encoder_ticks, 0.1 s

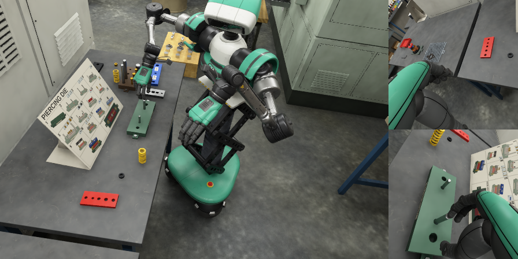R joints 95 79 -98 139 -118 54 -142, 392 -167 957, -1 0 -100, 86 51 -1, 40, tips 15 19 124, 24 74 125, 6 75 125, -10 40 65, -21 39 59. L joints 70 59 -23 105 65 -104 25, 500 339 1189, 0 0 -100, -100 0 0, 96, tips 15 12 123, 21 -106 124, 4 -106 125, -13 -107 122, -28 -104 102. Torso joints 272. Base. Camera 964 806 1849, -50 -51 -70, -78 61 11
3130,2941,933,3624,709,2658,433,40,15,19,124,24,74,125,6,75,125,-10,40,65,-21,39,59,2844,2716,1791,3237,2788,862,2334,96,15,12,123,21,-106,124,4,-106,125,-13,-107,122,-28,-104,102,272,0,0,2048

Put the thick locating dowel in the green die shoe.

3117,2936,926,3621,686,2649,444,41,15,19,124,24,74,125,6,75,125,-10,40,66,-21,39,59,2844,2716,1791,3237,2787,862,2333,96,15,12,123,21,-106,124,4,-106,125,-13,-107,122,-28,-104,102,272,0,0,2048
